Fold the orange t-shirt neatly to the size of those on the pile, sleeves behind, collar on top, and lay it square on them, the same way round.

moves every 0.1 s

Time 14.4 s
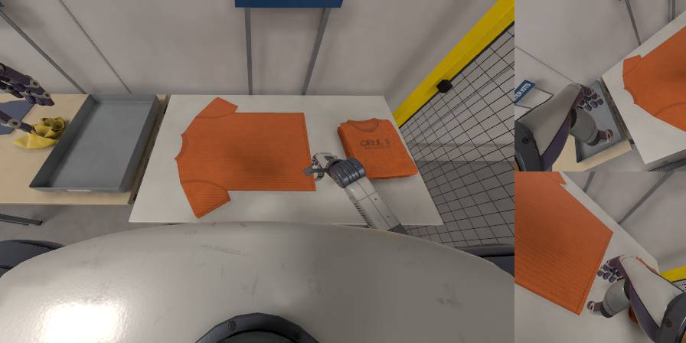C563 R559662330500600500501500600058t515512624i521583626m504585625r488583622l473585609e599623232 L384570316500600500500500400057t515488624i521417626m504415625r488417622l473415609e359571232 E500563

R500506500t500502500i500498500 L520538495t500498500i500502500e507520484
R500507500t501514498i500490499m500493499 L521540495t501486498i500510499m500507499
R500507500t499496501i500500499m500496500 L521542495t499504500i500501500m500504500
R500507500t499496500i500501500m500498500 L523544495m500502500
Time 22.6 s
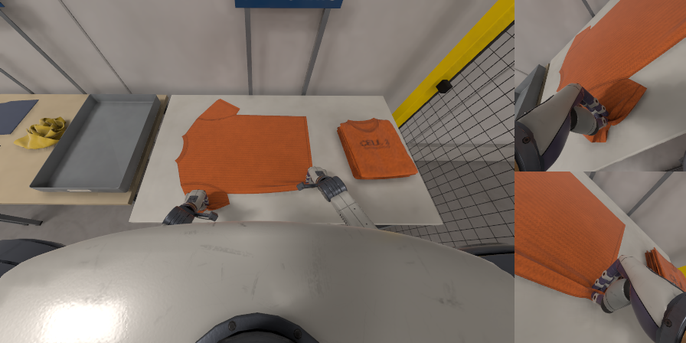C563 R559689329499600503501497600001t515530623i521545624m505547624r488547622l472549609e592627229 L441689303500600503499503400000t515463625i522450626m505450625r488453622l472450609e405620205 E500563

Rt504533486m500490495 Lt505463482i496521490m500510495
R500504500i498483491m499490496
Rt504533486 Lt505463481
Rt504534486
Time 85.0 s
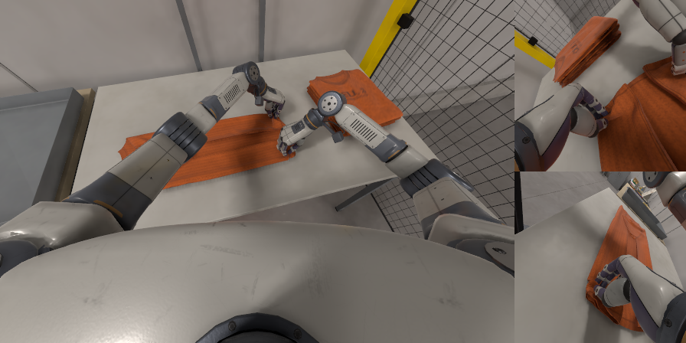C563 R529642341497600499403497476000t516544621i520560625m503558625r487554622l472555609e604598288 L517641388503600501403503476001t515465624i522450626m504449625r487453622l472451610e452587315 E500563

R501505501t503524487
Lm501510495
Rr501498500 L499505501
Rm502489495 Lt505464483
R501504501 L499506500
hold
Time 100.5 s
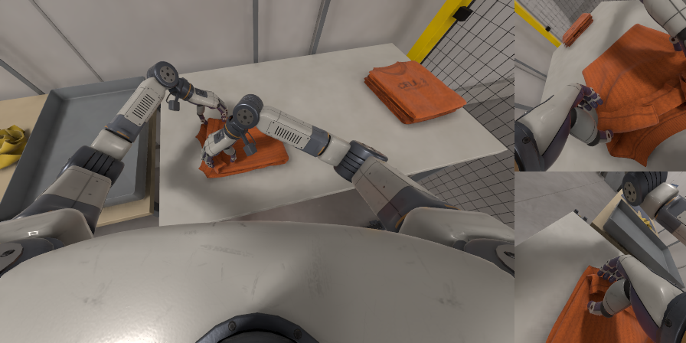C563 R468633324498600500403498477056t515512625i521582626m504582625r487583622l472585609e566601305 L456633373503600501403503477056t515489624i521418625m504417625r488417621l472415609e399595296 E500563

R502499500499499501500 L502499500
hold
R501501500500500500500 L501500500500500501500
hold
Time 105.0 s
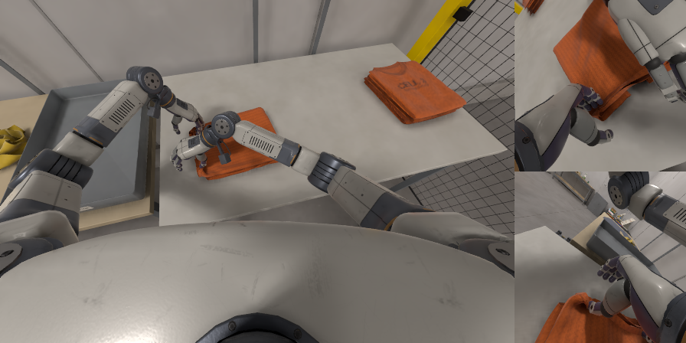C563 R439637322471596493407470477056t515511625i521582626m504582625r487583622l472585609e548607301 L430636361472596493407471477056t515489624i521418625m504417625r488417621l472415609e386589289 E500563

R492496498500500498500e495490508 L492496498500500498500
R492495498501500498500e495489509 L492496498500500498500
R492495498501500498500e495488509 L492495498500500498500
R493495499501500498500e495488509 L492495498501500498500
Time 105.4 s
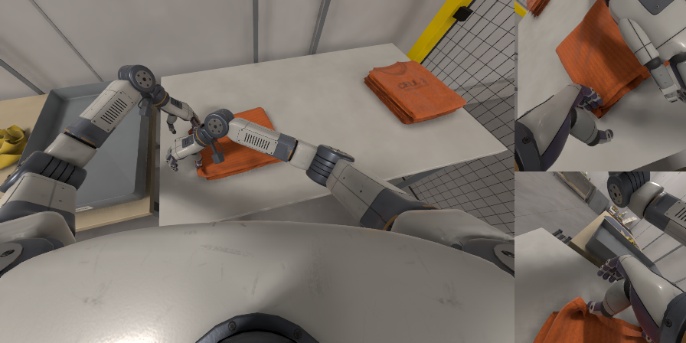C563 R436635321474596494406473477056t515511625i521582626m504582625r487583622l472585609e546603304 L426635360474596493406473477056t515489624i521418625m504417625r488417621l472415609e384588287 E500563

R494495499500500498500e495489508 L492495498501500498500
R496496499e497493505 L495497499
L499498500
hold
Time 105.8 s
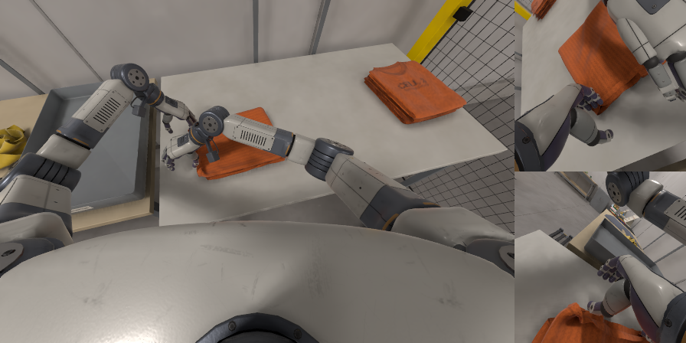C563 R434633321476597494406475477056t515511625i521582626m504582625r487583622l472585609e545600306 L424633360476597494406475477056t515489624i521418625m504417625r488417621l472415609e382587286 E500563

hold
hold
R503497500500500501500 L500499501t500488500i500512500m500512500r500512500l500512500
R505494499500500502500e510496504 L500498501500500499500
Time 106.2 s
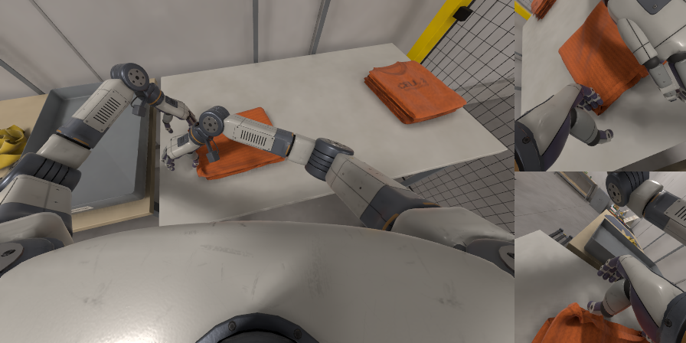C563 R435633321475597494406475477056t515511625i521582626m504582625r487583622l472585609e545600306 L424633360476597494406475477052t515487625i521420625m504420625r488419621l472418609e382587286 E500563

R507493499500501503500e513494506 L500497501t500489500i500512500m500512500r500512500l500511500
R508493500e513494505 L500497502500500499500t500498500i500501500m500501500l500505500
R508495499499500502500e512497502 L501497502500500499500t501488497i500506499m500503499r500505500l500504500
R508496499 L501497502t500496500i500503500m500504500
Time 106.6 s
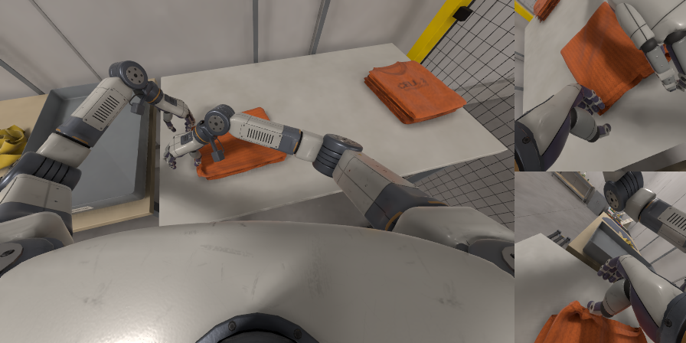C563 R437630320472596494407471478056t515511625i521582626m504582625r487583622l472585609e550598308 L425632361477597494406477477031t515475624i521430625m504429625r488431621l472429609e382587286 E500563

R509499499 L501496502500500499500t500498500i500501500m500501500
R509499500 L500496503501500498500t500489497i500506499m500504499
R509501500 L500496503t499501500i500499500m500500501
R509502500 L500496503t500493498i500504499m500503499
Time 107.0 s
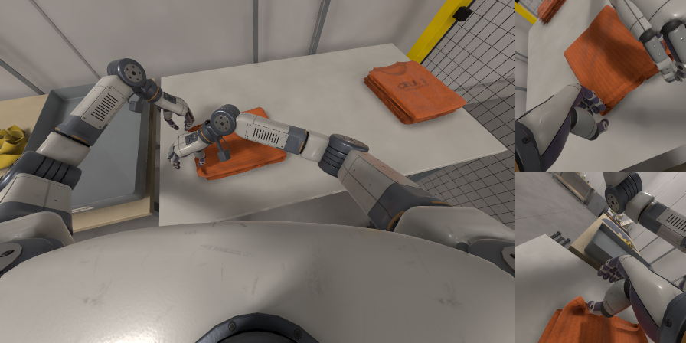C563 R441630320472596493407471477056t515511625i521582626m504582625r487583622l472585609e554598308 L425630362479598495405479477017t516466622i521436624m504434625r488433621l472431609e383587287 E500563

R509504500 L501495503500500499500t499507502i500498501m500500501
R509505500 L501495503500500498500
R508506500 L501495503
R508507500 L501495504501500498500
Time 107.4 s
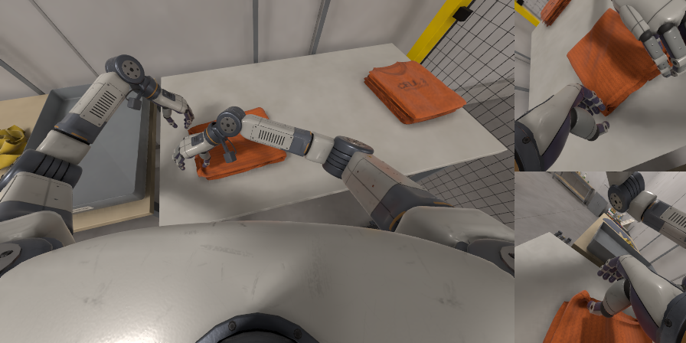C563 R445632320472596493407471478056t515511625i521582626m504582625r487583622l472585609e557599307 L425628363481598495405480477024t514472624i521434625m504433626r488433621l472431609e383587288 E500563

R506507499 L502495504
R503508499 L502496504500500498500
R500508499 L502496504500500498500
R498508499 L502496504
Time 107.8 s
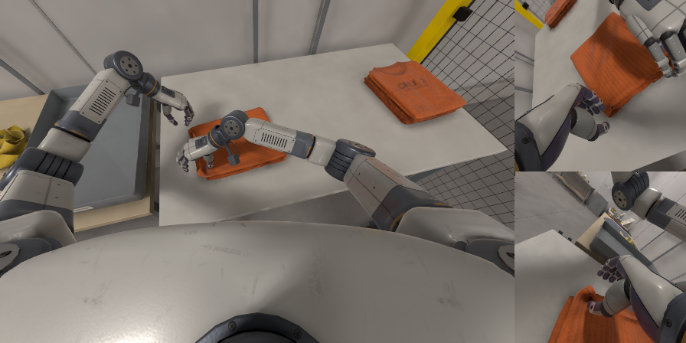C563 R446635320472596493407471478056t515511625i521582626m504582625r487583622l472585609e559601306 L426627365484599495404483477024t514473624i521434625m504433626r488433621l472431609e384586289 E500563

R495507498 L502496504501500499500
R493506498 L503497504501500498500
R492505498 L503497505
R491504498 L503497505500500498500
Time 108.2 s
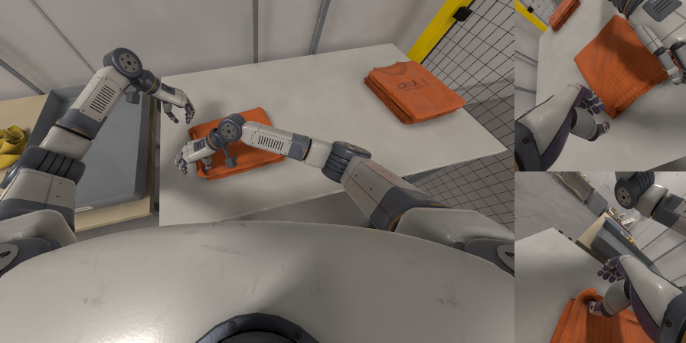C563 R444637319472596493407471477056t515511625i521582626m504582625r487583622l472585609e556602305 L427625366486599496404486477024t514473624i521434625m504433626r488433621l472431609e385586290 E500563

R491502498 L503497505500500498500
R491501498 L503497504
R491500497 L504497504501500498500
R492501498 L504498504
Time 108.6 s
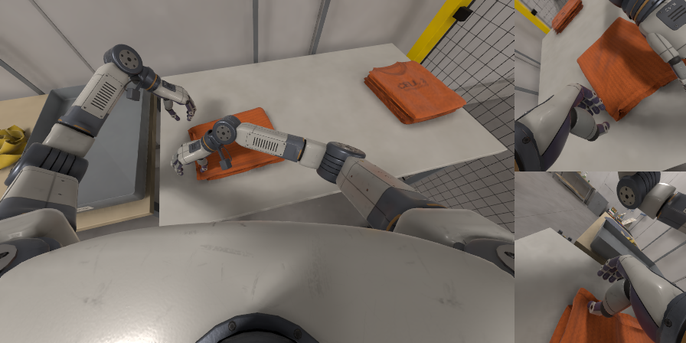C563 R440638318472596493407471477056t515511625i521582626m504582625r487583622l472585609e553602305 L429624368488599497404488477024t514473624i521434625m504433626r488433621l472431609e386586291 E500563

R491501498 L504498505501500498500
R491501498 L503498505
R491501498 L503498505500500498500
R492501498 L503498504
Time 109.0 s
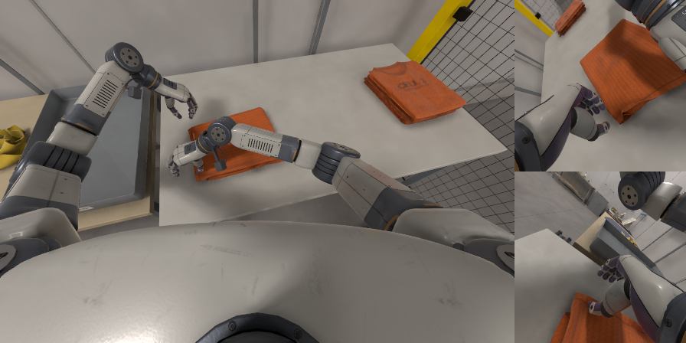C563 R437638317472596493407471477056t515511625i521582626m504582625r487583622l472585609e550602305 L430623370491600497403490477024t514473624i521434625m504433626r488433621l472431609e387586293 E500563

R491501498e494497502 L503498504501500499500
R491502498e494494504 L503499504501500499500
R490502498e494492505 L504499504
R490501497500500501500e494493504 L503499504500500498500
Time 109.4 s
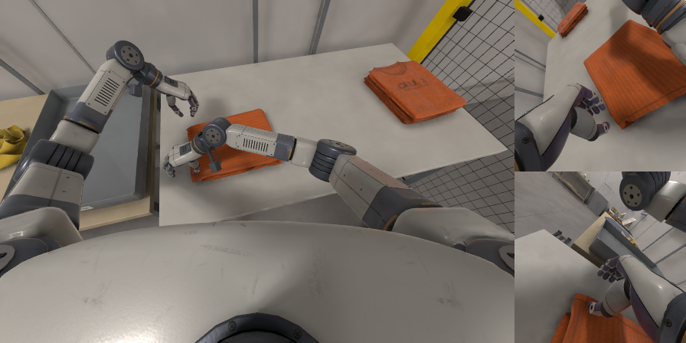C563 R433639317472596493407471478057t515511624i521582626m504582625r487583622l472585609e547600306 L432622372492600498403492476024t514473624i521434625m504433626r488433621l472431609e389586294 E500563

R491500497e494493504 L503499503
R493498498e495493504 L502499503
R494496499e496492505 L502499503501500499500
R495493499e497491506 L502500503
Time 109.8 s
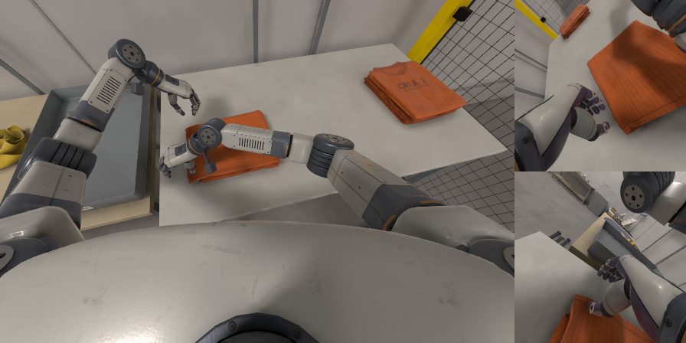C563 R430638316471596493407471477056t515511625i521582626m504582625r487583622l472585609e545597308 L433622373494600498403494476024t514473624i521434625m504433626r488433621l472431609e390586295 E500563

R496492499e498489507 L502500503500500499500
R497491499e499488507 L502499502
R499494499 L502499501
hold
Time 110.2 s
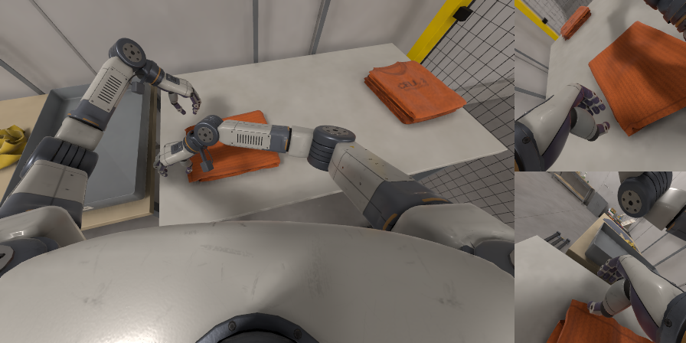C563 R429635315471596493407470477056t515511625i521582626m504582625r487583622l472585609e544592311 L434622374495600498403495476024t514473624i521434625m504433626r488433621l472431609e391586296 E500563

hold
hold
R500498501 L500498500
R500492500e499492500 L500492500e498490499
R500483500e499483500 L500483500e498481499
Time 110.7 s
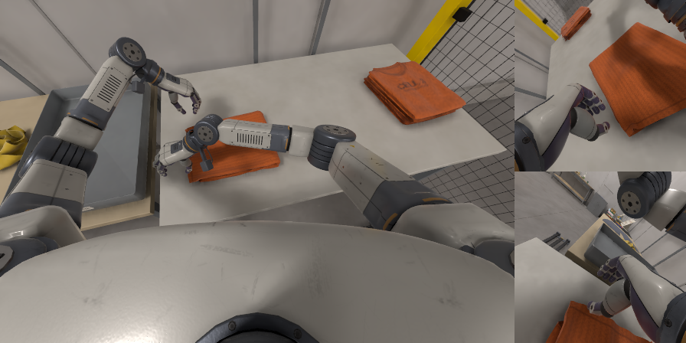C564 R429634315471596493407470478056t515511625i521582626m504582625r487583622l472585609e544593311 L434622374495600498403495476024t514473624i521434625m504433626r488433621l472431609e390587295 E500563

R500475500e500476501 L500474500e499475500
R500472500e500475501 L500472500e499476500
R500475500e500477501 L500475500e499478500
R500479500e500479500 L500480500e500480499
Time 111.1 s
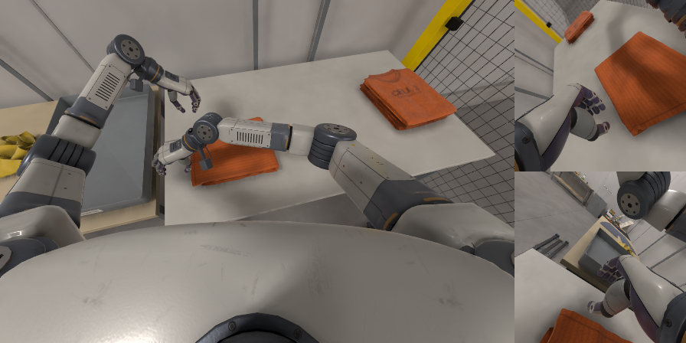C563 R429633316471596493407470478056t515511625i521582626m504582625r487583622l472585609e544593311 L434620374495600499403495476024t514473624i521434625m504433626r488433621l472431609e390586296 E500563

R500479500e500479500 L500480500e500479499
R500481500e499480499 L500482500e500480499
R500489500e499485498 L500488500e500484498
hold
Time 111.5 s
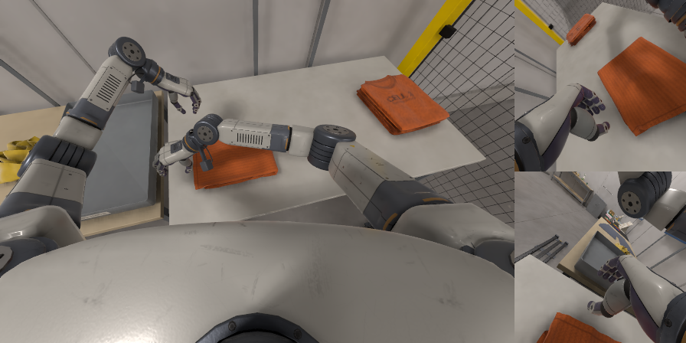C563 R429634316471596493407470477056t515511625i521582626m504582625r487583622l472585609e544593311 L434622374495600499403495476024t514473624i521434625m504433626r488433621l472431609e390586296 E500563

hold
hold
hold
hold
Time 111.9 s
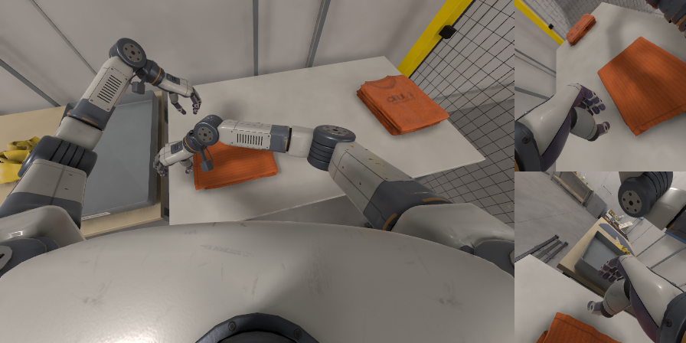C564 R429635315471596493407470478056t515511625i521582626m504582625r487583622l472585609e544592311 L434622374495600498403495476024t514473624i521434625m504433626r488433621l472431609e390585296 E500563

B500500499
B498504491
B496512478
B495523463
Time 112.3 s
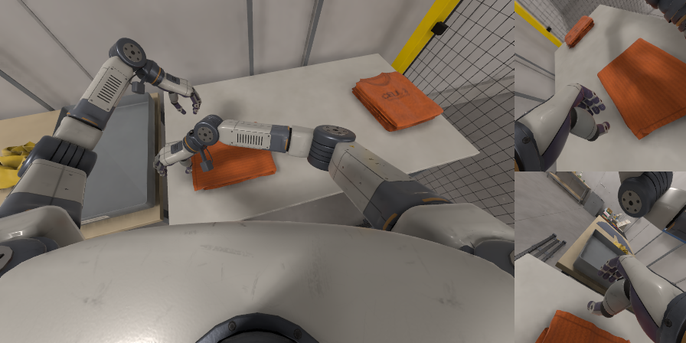C563 R428634316471595493407470478056t515511625i521582626m504582625r487583622l472585609e543592312 L434622374495600498403495476024t514473624i521434625m504433626r488433621l472431609e390585295 E500563

B492531450
B488537439
B485541431
B483543426
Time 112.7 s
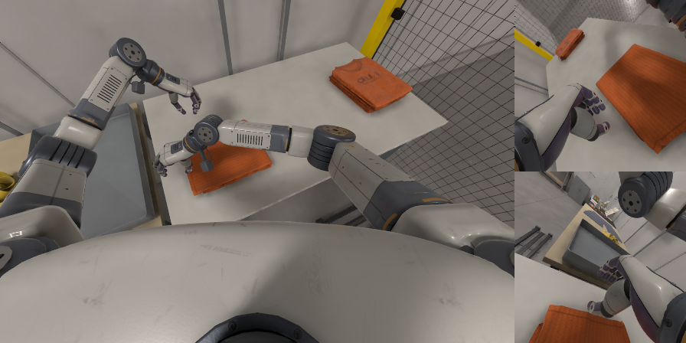C563 R429635315471595493407470478056t515511625i521582626m504582625r487583622l472585609e544592313 L434622374495600498403495476024t514473624i521434625m504433626r488433621l472431609e390585294 E500563

B480543424
B478541427
B477538430
B478531439
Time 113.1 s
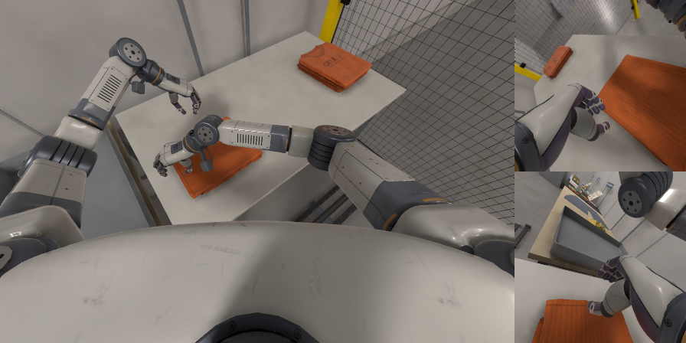C563 R429635316471596493407470478056t515511625i521582626m504582625r487583622l472585609e544593313 L434622374495600498403495476024t514473624i521434625m504433626r488433621l472431609e391585295 E500563

B481524450
B486517463
B492510478
hold
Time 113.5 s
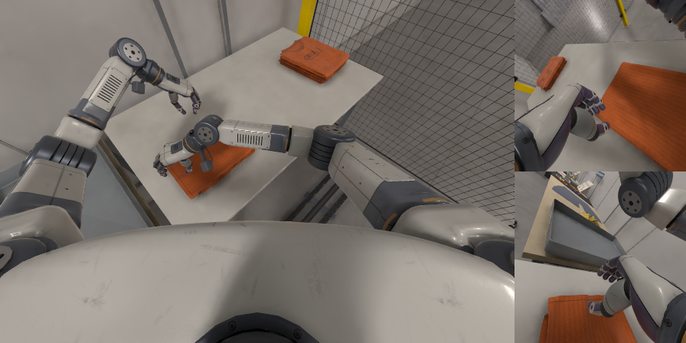C563 R429634316471595493407470477056t515511625i521582626m504582625r487583622l472585609e544593311 L434622374495600499403495476024t514473624i521434625m504433626r488433621l472431609e390585296 E500563

hold
hold
hold
hold
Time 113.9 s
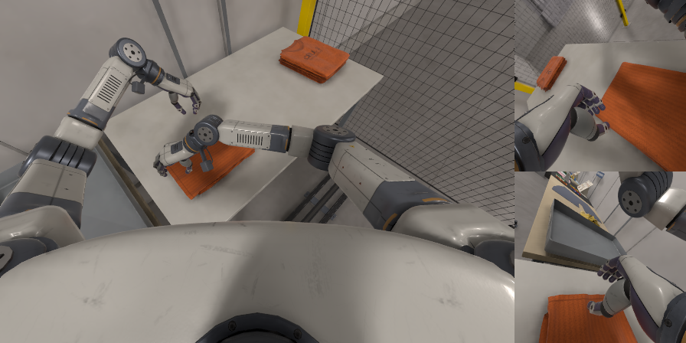C563 R429635315471595493407470478056t515511625i521582626m504582625r487583622l472585609e544592311 L434622374495600498403495476024t514473624i521434625m504433626r488433621l472431609e390585296 E500563

hold
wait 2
L500500500
hold
Rt500502500i500498500m500497500r500497500l500496500 Lt501501500i500499500m500499500r500498500l500499500
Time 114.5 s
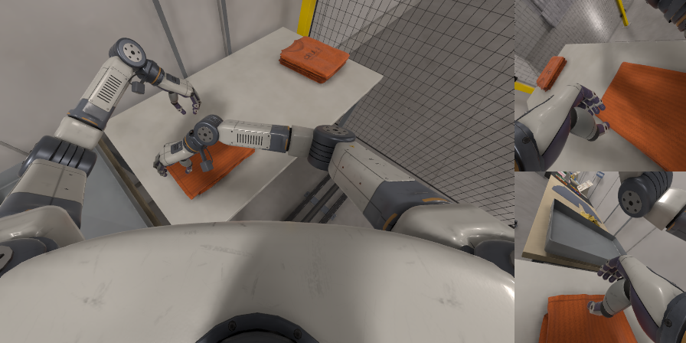C563 R429635315471596493407470477056t515511625i521582626m504582625r487583622l472585609e544592311 L434622374495600498403495476024t514473624i521434625m504433626r488433621l472431609e390585296 E500563

R502500501500502500500t500512500i500488500m500488500r500488500l500486500 L501500501
R505500503500505499500m500488500r500488500 L502501503500499500500
R508500504500508499500t500511500i500489500m500493500r500493500l500494500 L502502504t500501500i500499500
R510499504500509499500t500504500m500495500r500495500l500497500 L502502505501498500500
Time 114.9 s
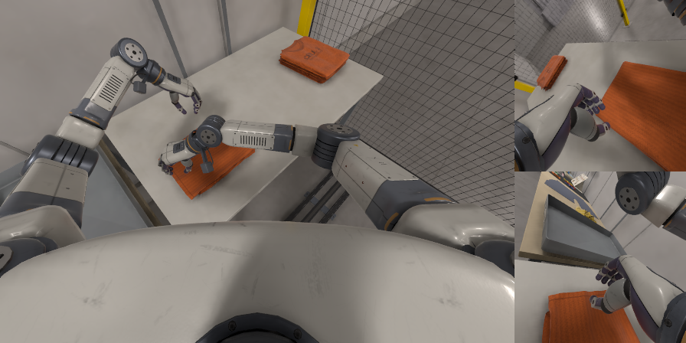C563 R431634317472596495405471485032t515524625i521570626m504571626r487571622l472572609e547592311 L434622375495600498403495475026t515474624i521432625m504433626r488432621l472430609e391585296 E500563

R510499504500510499500t500503500 L503502505
R509499505500510499500t500503499i500497499m500497499 L503502506500498499500
R510499506500511499500t500502500i500499500m500499500 L502503506
R512499506500511499500 L502503506500498500500
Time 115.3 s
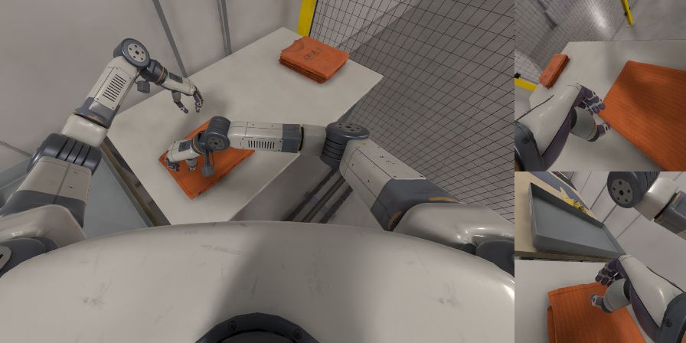C563 R435634319473596500404473499026t515526624i521567625m504568625r487568622l472570609e552591312 L435623377496600498404496473027t515474624i521432625m504433626r488432621l472430609e393586298 E500563

R513500506500512498500i500501500 L503503506500498500500
R512500505500513498500 L503503507500498500500
R513499506500514498500 L503503507500497500500
R513499507500514499500 L504503507501497500500
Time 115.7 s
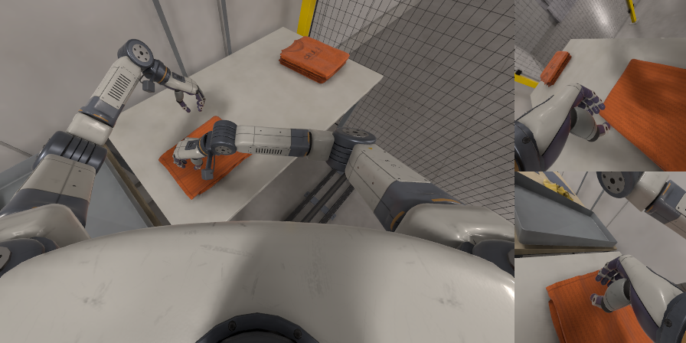C563 R441634321476597504405475517027t515526625i521568625m504568626r487568622l472570609e557594310 L437624380496600498405496469027t515474624i521432625m504433626r488432621l472430609e395586299 E500563

R514500508500515498500 L504503507501497499500
R514500507500515498500e508510493 L504504508
R515500507500516498500e508509493 L503504508500498499500
R515500508499516499500 L504504508500497500500
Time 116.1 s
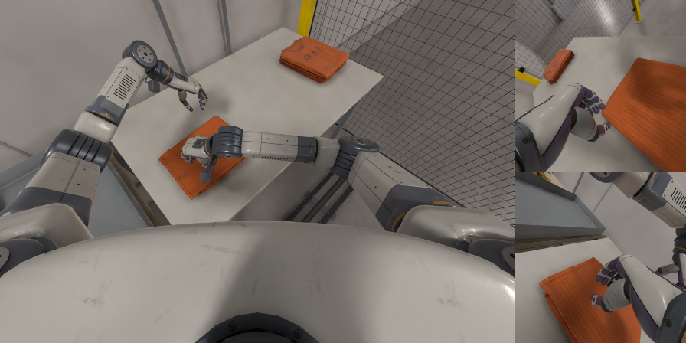C563 R447634325479597509410477538027t515526625i521568625m504568626r487568622l472570609e561599307 L438626383497600499406497466027t515474624i521432625m504433626r488432621l472430609e397586301 E500563

R515500509499517499500 L504504508500497500500
R515501509499517498500 L504505508500497500500
R516500509499517498500 L504505507501497499500
R516501509499517498500 L504505507501497499500
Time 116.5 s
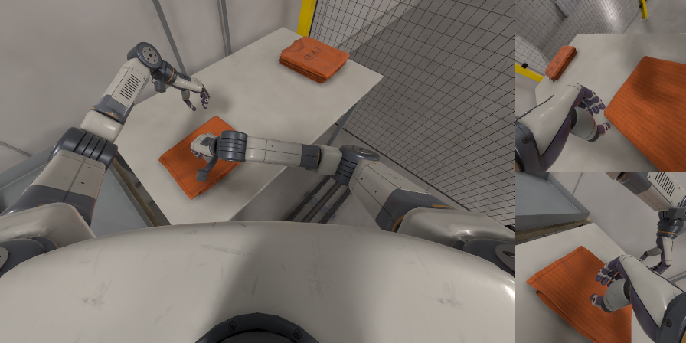C563 R453634328483598511421480558027t515526625i521568625m504568626r487568622l472570609e563603304 L440628386498600499407498462027t515474624i521432625m504433626r488432621l472430609e399586302 E500563

R516501510499518498500 L504506507500497500500
R515503510499518498500 L505506508500497500500
R515503510499518498500 L505506507501497500500
R515503510499518498500 L505506506501497499500
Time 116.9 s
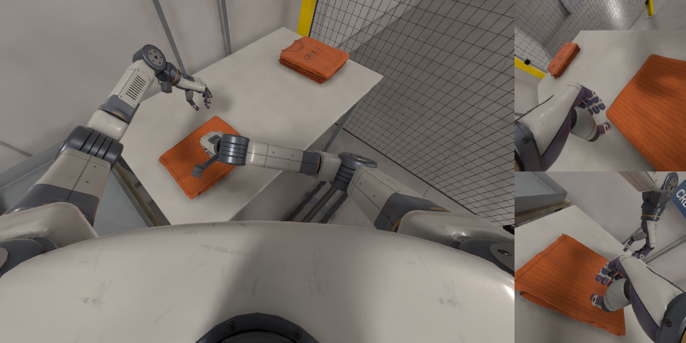C563 R460635333489598513438483577027t515526625i521568625m504568626r487568622l472570609e562607300 L442630389498600499409498459027t515474624i521432625m504433626r488432621l472430609e402587304 E500563

R515503510498519498500e496505497 L504507506500497499500
R514504511498518499500 L504508506500497499500
R515505512498518499500 L504508506501497500500
R515505512498518499500 L504508505501496500500
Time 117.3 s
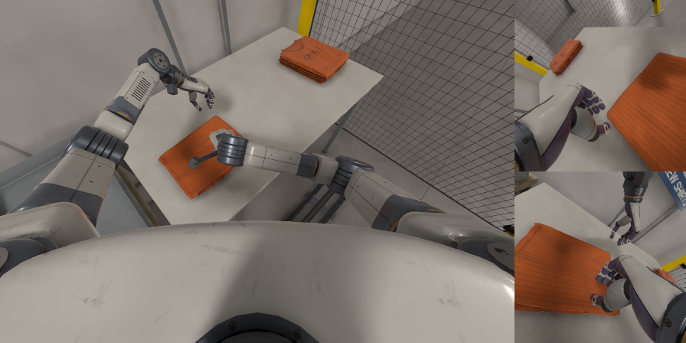C564 R466636337493599512460486590027t515526625i521568625m504568626r487568622l472570609e561609299 L444633392499600500411499455027t515474624i521432625m504433626r488432621l472430609e404588304 E500563

R514505511499518499500 L504508504
R513506511499518499500 L504508503500497499500
R513506512498518499500 L504508504500497499500
R513507512498517499500 L504508504500497500500
